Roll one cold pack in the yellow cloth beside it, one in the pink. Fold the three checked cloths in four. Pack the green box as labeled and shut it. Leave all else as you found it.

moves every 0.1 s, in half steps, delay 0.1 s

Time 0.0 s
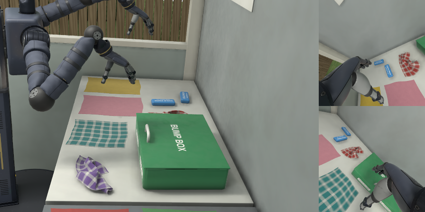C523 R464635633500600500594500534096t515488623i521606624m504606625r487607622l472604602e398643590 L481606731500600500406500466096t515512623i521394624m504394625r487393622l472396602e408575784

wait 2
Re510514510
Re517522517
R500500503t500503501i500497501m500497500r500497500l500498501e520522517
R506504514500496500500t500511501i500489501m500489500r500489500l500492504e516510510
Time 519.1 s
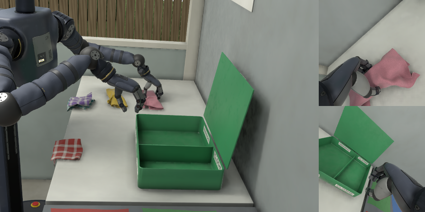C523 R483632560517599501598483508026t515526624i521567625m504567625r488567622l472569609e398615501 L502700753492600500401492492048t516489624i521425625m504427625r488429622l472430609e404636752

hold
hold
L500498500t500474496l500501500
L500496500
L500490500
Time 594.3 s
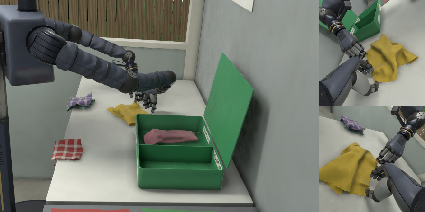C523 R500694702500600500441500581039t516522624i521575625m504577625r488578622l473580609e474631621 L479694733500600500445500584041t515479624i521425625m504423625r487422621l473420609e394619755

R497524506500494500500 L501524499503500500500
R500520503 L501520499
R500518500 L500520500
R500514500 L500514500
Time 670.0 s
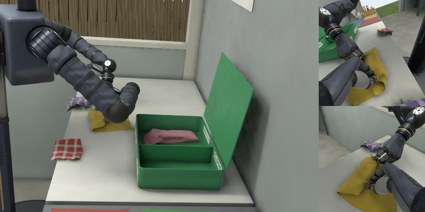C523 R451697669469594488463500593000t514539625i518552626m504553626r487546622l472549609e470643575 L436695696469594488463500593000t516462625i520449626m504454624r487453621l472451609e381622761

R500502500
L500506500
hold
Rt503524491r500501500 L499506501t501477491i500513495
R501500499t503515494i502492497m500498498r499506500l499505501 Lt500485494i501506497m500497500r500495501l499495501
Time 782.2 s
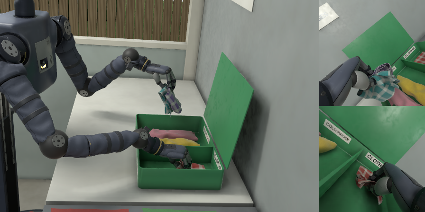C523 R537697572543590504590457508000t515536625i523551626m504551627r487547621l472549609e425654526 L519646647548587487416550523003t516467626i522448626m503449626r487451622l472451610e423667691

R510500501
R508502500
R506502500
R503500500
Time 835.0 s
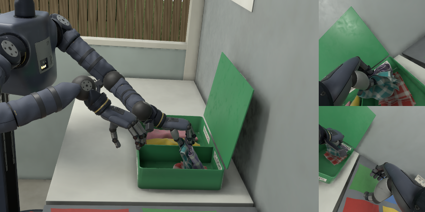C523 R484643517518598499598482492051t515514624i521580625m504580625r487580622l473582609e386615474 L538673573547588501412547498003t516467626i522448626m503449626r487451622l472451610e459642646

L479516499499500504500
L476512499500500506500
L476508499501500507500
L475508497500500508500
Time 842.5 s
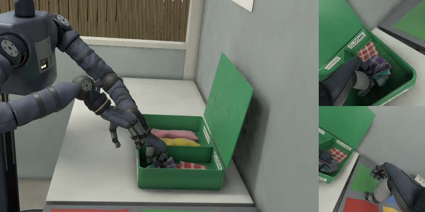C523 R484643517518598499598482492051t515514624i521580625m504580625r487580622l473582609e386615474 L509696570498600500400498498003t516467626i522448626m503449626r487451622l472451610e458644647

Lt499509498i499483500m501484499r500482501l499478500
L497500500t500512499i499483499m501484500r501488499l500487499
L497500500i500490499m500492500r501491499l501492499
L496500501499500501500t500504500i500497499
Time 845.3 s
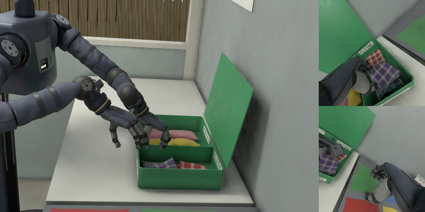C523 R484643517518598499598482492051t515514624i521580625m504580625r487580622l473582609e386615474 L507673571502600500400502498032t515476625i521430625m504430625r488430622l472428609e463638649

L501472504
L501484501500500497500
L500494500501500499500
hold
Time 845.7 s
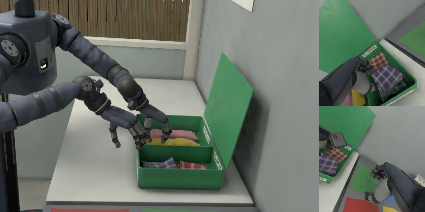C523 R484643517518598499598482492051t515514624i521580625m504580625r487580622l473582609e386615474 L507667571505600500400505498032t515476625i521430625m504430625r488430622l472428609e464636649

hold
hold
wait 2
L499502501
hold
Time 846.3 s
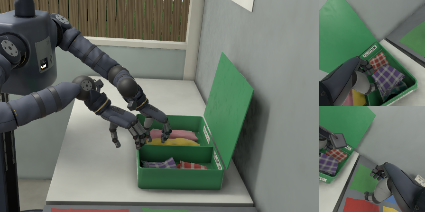C523 R484643517518598499598482492051t515514624i521580625m504580625r487580622l473582609e386615474 L507667571505600500400505498032t515476625i521430625m504430625r488430622l472428609e464636649

hold
hold
L501490504500500497500t500503500i500498501m500498500r500497500l500497500
L503476511500500494500
L506462517500500492500i500498500r500498500
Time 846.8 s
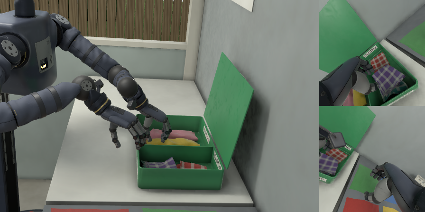C523 R484643517518598499598482492051t515514624i521580625m504580625r487580622l473582609e386615474 L507666572507600500400507498034t515477625i521428626m504429626r488428622l472426609e464636650

L507452524500500489500
L510446530500500489500e518478527
L514442534501500487500
L514444537500500486500
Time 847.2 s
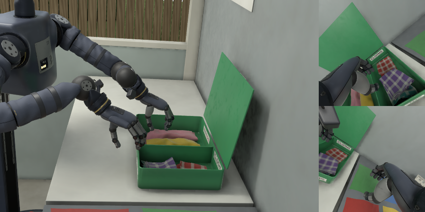C523 R484644517518598499598482492051t515514624i521580625m504580625r487580622l473582609e386615474 L509656577515599500401515498036t515479625i521427625m504428626r488427622l472425609e467633654

L516444538500500486500
L517446542500500489500
L518448544501500490500
L521450549500498492500
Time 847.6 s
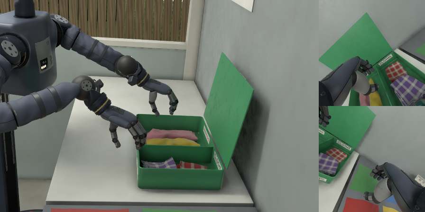C523 R484643517518598499598482492051t515514624i521580625m504580625r487580622l473582609e386615474 L513644586524597500403524498036t515479625i521427625m504428626r488427622l472425609e470629661

L524450555500498492500e510474547
L527450561501498493500
L528452562501498493500
L531452565499498493500
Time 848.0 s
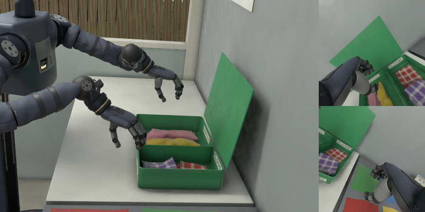C523 R484643517518598499598482492051t515514624i521580625m504580625r487580622l473582609e386615474 L519633598530595501405530497036t515479625i521427625m504428626r488427622l472425609e471624671

L533454566499498493500
L535456566501498493500
L535456566501500493500e496474552
L537456565500500492500e493476555
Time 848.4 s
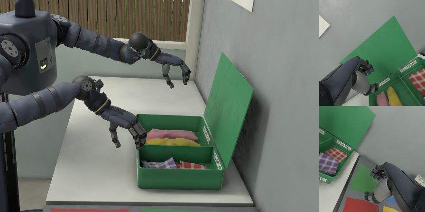C523 R484643517518598499598482492051t515514624i521580625m504580625r487580622l473582609e386615474 L526623612535594502406535496036t515479625i521427625m504428626r488427622l472425609e471620682

L537458565500498492500e492478548
L537462562501498493500e492482542
L537462559500498494500e492480540
L538464558500498494500
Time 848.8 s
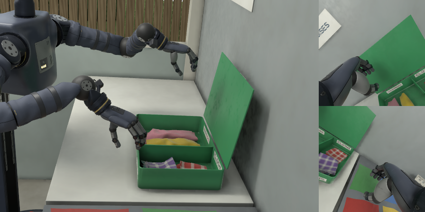C523 R484644517518598499598482492051t515514624i521580625m504580625r487580622l473582609e386615474 L534615625540592502408540496036t515479625i521427625m504428626r488427622l472425609e470615692

L541460561
L542460562500498497500
L544460564500498497500
L545464562500500497500
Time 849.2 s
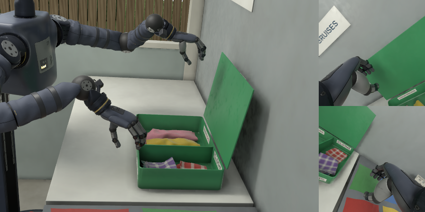C523 R484643517518598499598482492051t515514624i521580625m504580625r487580622l473582609e386615474 L543606638542591503409542494036t515479625i521427625m504428626r488427622l472425609e468611699

L545464559500500497500
L547468552501498496500
L547474544
L547482532499498496500
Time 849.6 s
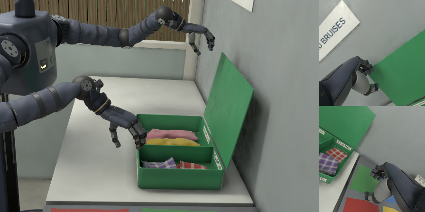C523 R484643517518598499598482492051t515514624i521580625m504580625r487580622l473582609e386615474 L553599651544590503410544494036t515479625i521427625m504428626r488427622l472425609e467607703

L547488521e504484496
L550496513500500497500e510488484
L552498507e514490475
L551502503e514492472
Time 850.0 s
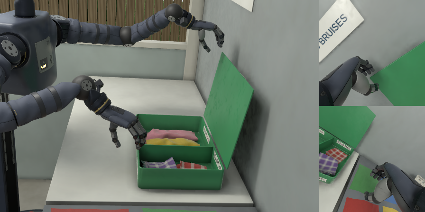C523 R484643517518598499598482492051t515514624i521580625m504580625r487580622l473582609e386615474 L564597655545589503411545493036t515479625i521427625m504428626r488427622l472425609e468604701

L545502503e513488476
L535506504
L524510504
L516518501
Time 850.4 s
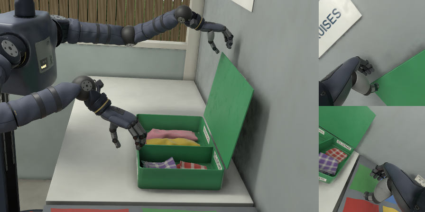C523 R484644517518598499598482492051t515514624i521580625m504580625r487580622l473582609e386615474 L573598656545589503411545493036t515479625i521427625m504428626r488427622l472425609e471603696

L508526500
L503528500
L500526500
L500524500
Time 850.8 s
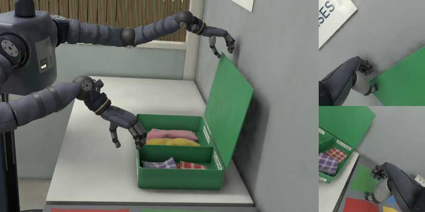C523 R484643517518598499598482492051t515514624i521580625m504580625r487580622l473582609e386615474 L574603656545589503411545493036t515479625i521427625m504428626r488427622l472425609e471605695

L500526500
L499524501
L499522501
L500516500
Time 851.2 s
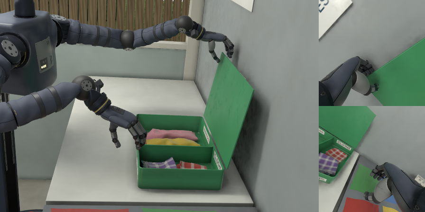C523 R484643517518598499598482492051t515514624i521580625m504580625r487580622l473582609e386615474 L574608656545589503411545493036t515479625i521427625m504428626r488427622l472425609e470608696

L499510499
L499506499
hold
hold
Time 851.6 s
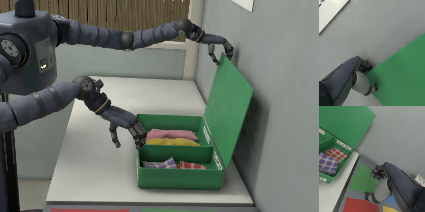C523 R484643517518598499598482492051t515514624i521580625m504580625r487580622l473582609e386615474 L574611655545589503411545493036t515479625i521427625m504428626r488427622l472425609e469609696

hold
Rt500506500i500492500m500492500r500495500l500494500 L497500500t500493500i500504500m500505500r500505500l500505500
Ri500490500m500490500 L492500500501500499500
Ri500495500m500495500r500495500 L486500500500500497500i500504500m500505500r500505500l500505500
R500498503t500504500i500496500m500496500r500495500l500495500 L483500500500500497500t500499499m500501499r500503500l500503500
R501496504t500503500r500495500 L480500500501500496500t500495499i500502500m500502500l500501500
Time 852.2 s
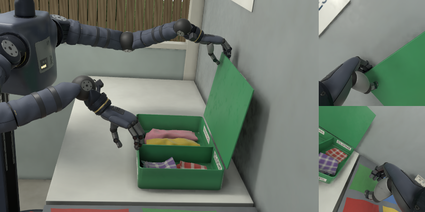C523 R484643517518598499598482492038t515519624i521572625m504572625r488575622l472577609e386615474 L573611655546589503412546494026t515473625i521431625m504432626r488432622l472429609e469610698

R503494506t500503500 L479500499500500494500t500491497i500504499m500502499
R507492510 L476502499t501488497i500505499m500503499l500501500
R511488514t500506499i500497500m500498500 L473500499500500497500m500503499l500501500
R514482520t500501500i501500500m500499500 L473498499501500496500t500507502i500499501m500499501l500502500
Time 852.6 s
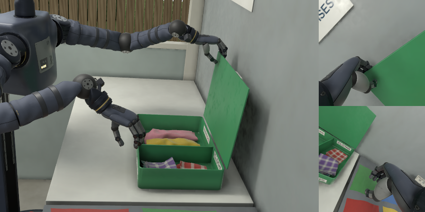C523 R485642518518598499598482492033t515522624i521570625m504570625r488571622l472573609e388616475 L568611655549587503413549494015t515465622i521435624m504435625r488433622l472430609e466612701

R517478523t500505500i500498500m500499500 L473500499501500496500t499510503i500498501
R518478524499500501500t500499500i500502500m500501500 L472500497499500496500l500502500e489502520
R517478525500498503500t500499500i500501500 L472498497500500494500
R517474525 L473500499500500494500
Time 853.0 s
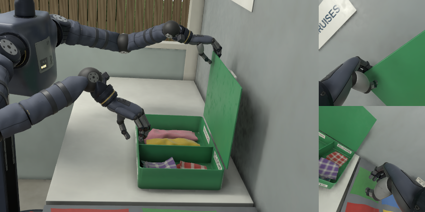C523 R489638523517598498598482492028t515526624i521568625m504569625r488571622l472573609e395619477 L563611655552585504415552494021t515471624i521435625m504434625r488433622l472431609e464614705

R517470525500496503500 L472502497500500494500l501501500
R518468527 L473500499500500494500
R520468528 L472500497500500494500
R520468531501496501500 L473500499501500493500
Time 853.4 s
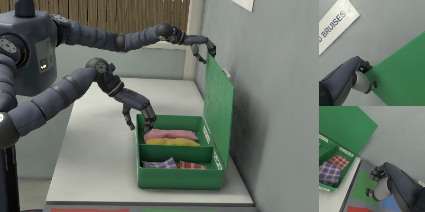C523 R492632528515599499599484494031t515524624i521570625m504570625r488570622l472573609e405620481 L557611654556583504417556494022t515472625i521434625m504434625r488433622l473432609e461615709

R521468533500496503500 L473500499501500493500
R523468534500496503500 L472502497500500494500l500499500
R521466535 L470502499500500494500
R523466537500496503500 L470502499500500494500
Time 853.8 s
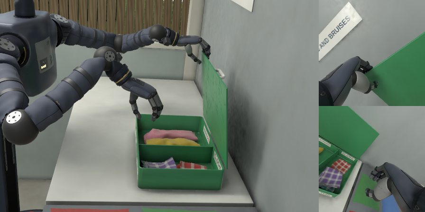C523 R497626535514599500599486496031t515524624i521570625m504570625r488570622l472573609e416619486 L551611654560580504420560494022t515472625i521434625m504434625r488433622l473432609e458617712

R524466541 L469504497500500494500
R527464544 L469506497501500493500
R525464545500496500500 L470508499501500493500
R527466547500496503500 L470508499500500494500e486502514
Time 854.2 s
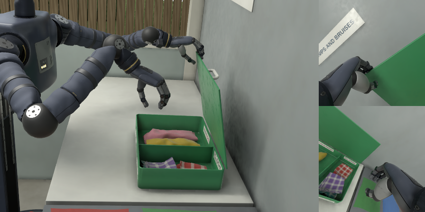C523 R502618544512599500599488498031t515524624i521570625m504570625r488570622l472573609e427616492 L545611653564577504423564494022t515472625i521434625m504434625r488433622l473432609e455619715

R527466549500496503500 L470510499500500494500e486502514
R528468551 L472510497500500494500
R527472552500498500500 L472510497501500496500
R528474554500498503500 L473508499501500496500
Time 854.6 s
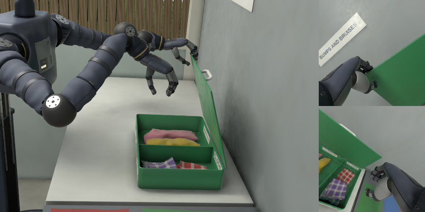C523 R508611554511599500599489501031t515524624i521570625m504570625r488570622l472573609e437611501 L539613653567574504426567494022t515472625i521434625m504434625r488433622l473432609e452621718

R528476557500496503500 L473510499501500496500
R528476559 L475512497501500496500
R530476561500498503500 L475512497499500496500
R530478561500498503500 L476512499499500496500
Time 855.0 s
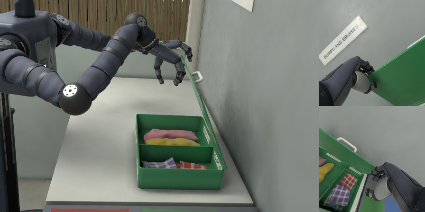C523 R514606566509600500600491503031t515524624i521570625m504570625r488570622l472573609e446606512 L533615653570571505429570495023t515472625i521434625m504434625r488433622l473432609e449622720

R528480562500498503500e528466551 L476510499501500496500
R528484562 L479512499501500496500
R528488559500498503500e520464545 L479512499
R527494558e517462542 L480512497500500497500
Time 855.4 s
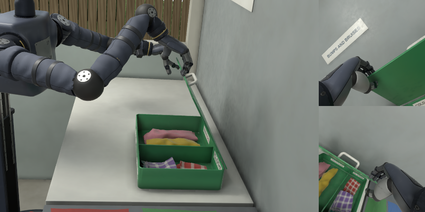C523 R520602579506600500600494504031t515524624i521570625m504570625r488570622l472573609e453599524 L528618652572569505431572495023t515472625i521434625m504434625r488433622l473432609e447624721

R526496554500498500500e514472542 L482510499
R524500552500498500500e513486547 L484510499500500497500
R521502549501498501500e513490549 L484512499
R521502547501498501500e509486542 L484510499
